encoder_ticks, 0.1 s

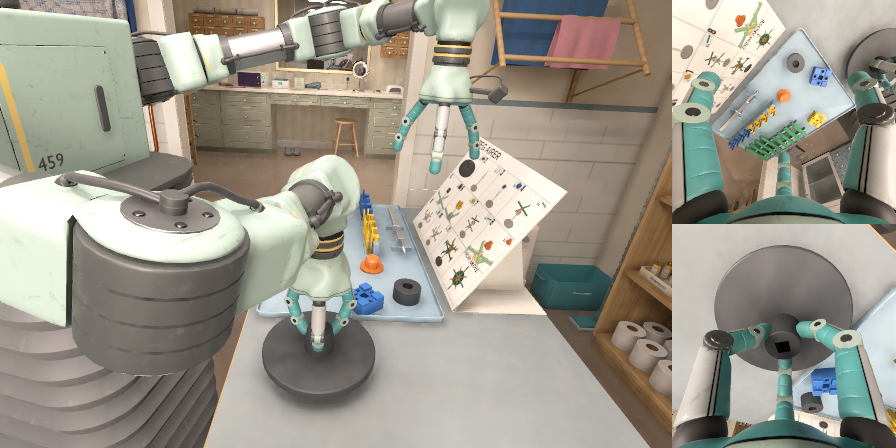R joints 79 7 -96 96 -133 101 136, 436 46 64, 0 0 -100, -22 98 0, 32, tips 0 -23 146, 22 12 146, -21 14 146. L joints 107 40 -95 75 -121 122 -97, 577 298 302, 0 0 -100, 0 -100 0, 142, tips 0 82 147, 71 -41 147, -71 -41 147. Torso joints 427. Base. Camera 552 -399 471, -19 88 -43, 97 24 5
2948,2129,957,3142,531,3196,3598,32,0,-23,146,22,12,146,-21,14,146,3265,2506,962,2902,670,3435,945,142,0,82,147,71,-41,147,-71,-41,147,427,0,0,2048

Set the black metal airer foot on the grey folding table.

2933,2125,957,3134,512,3204,3650,17,0,1,133,-8,-5,127,9,-5,126,3265,2507,962,2906,670,3435,947,142,0,82,147,71,-41,147,-71,-41,147,427,0,0,2048
